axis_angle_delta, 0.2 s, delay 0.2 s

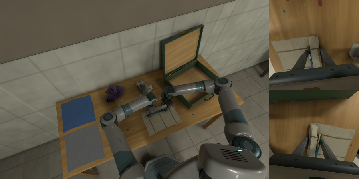R 569 -174 15, 0 0 -100, -100 0 0, 60. L 570 -23 15, -1 0 -100, 100 -1 -1, 57. Base. Camera 139 231 1168, 52 -16 -84, -36 -93 -4

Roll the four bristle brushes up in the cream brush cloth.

right position: 0.3 0.1 0.0; rotation: -0.45 0.88 -0.13 0.1; gripper: 5.2
left position: 0.3 0.0 0.0; rotation: 0.04 0.98 0.17 0.1; gripper: 4.9
base: 0.0 0.0 0.0
